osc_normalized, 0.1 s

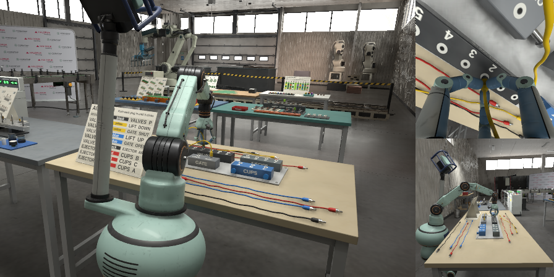R 578 146 77, 0 0 -100, -13 99 0, 9, tips 0 -12 132, 11 5 132, -12 7 132. Base. Camera -807 -483 510, 89 39 -25, 41 -91 3

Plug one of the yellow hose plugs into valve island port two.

[0.002, 0.000, -0.007, 0.000, 0.000, 0.000, 1.00, 0.000, 0.000, 0.000, 0.000, 0.000, 0.000, 0.000, 0.000, 0.000, 0.000, 0.000, 0.000]
